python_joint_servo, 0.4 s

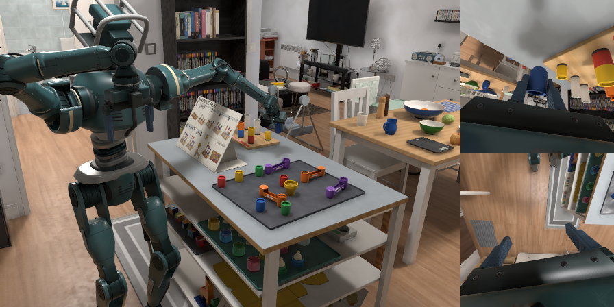R joints 130 39 -106 93 -59 98 -128, 443 -187 431, 0 0 -100, 0 100 0, 110. L joints 44 100 -88 64 70 -47 94, 147 859 136, -20 61 -76, -95 -30 1, 35. Torso joints 473. Base. Camera 1341 -720 779, -65 66 -38, 71 70 1
right.servo_j([2.267, 0.683, -1.856, 1.630, -1.033, 1.714, -2.232])
right.gripper.move(0.110)
left.servo_j([0.764, 1.753, -1.542, 1.117, 1.214, -0.824, 1.646])
left.gripper.move(0.035)
torso.move(0.473)
base.move(0.000, 0.000, 0.000)

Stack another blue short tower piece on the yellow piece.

right.servo_j([2.267, 0.682, -1.856, 1.628, -1.033, 1.714, -2.233])
left.servo_j([0.761, 1.776, -1.814, 0.895, 1.621, -0.545, 1.298])
left.gripper.move(0.024)
